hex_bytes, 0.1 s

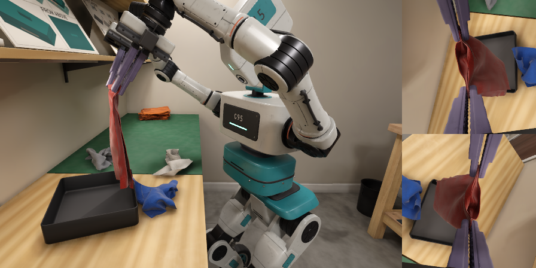R -258 65 662, -23 82 -52, -76 -49 -43, 3. L -206 66 566, -53 85 -2, 76 49 42, 5. Base. Camera 443, 1 31 95, 100 -2 0

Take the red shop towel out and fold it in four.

7F37E07C283981A7C8FFF83283F7C37D97DE7B8FFF800800800
